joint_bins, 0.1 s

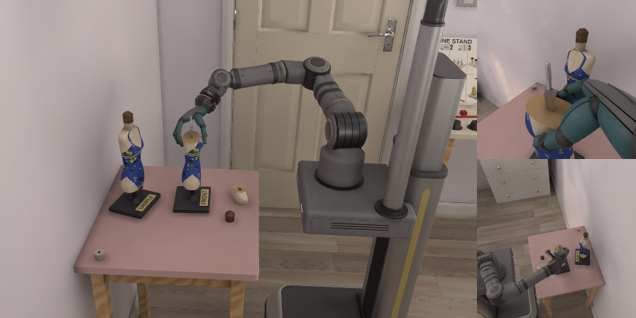R joints 81 72 91 103 -32 45 7, 503 7 950, -17 68 -71, 97 22 -2, 52, tips 13 4 105, 20 69 105, 6 67 105. Torso joints 482. Base. Camera 343 1286 1627, 1 -87 -50, -100 -3 3

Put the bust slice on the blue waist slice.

128 128 128 128 128 129 127 166 128 125 128 128 130 128 128 130 128 128 128 128 128
